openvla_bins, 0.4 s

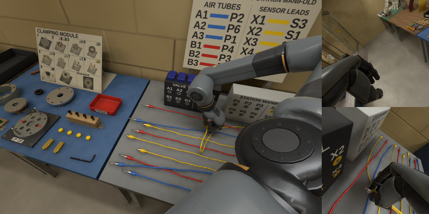R 209 77 680, -14 58 81, 93 36 -10, 7, tips 17 35 123, 25 58 124, 6 59 123, -14 43 56. L -542 228 -72, -1 67 74, 99 11 -9, 22, tips 16 -28 124, 25 -66 124, 6 -66 124, -13 -40 66. Base. Head -35 48. Camera 609, 0 -67 -74

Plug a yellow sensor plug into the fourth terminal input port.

131 116 137 131 126 126 0 128 128 128 128 128 128 128 128 128 128 128 128 128 128 128 128 128 128 59 128 128 128 128 128 128 128 128 128 128 128 128 128 128 128 128 128
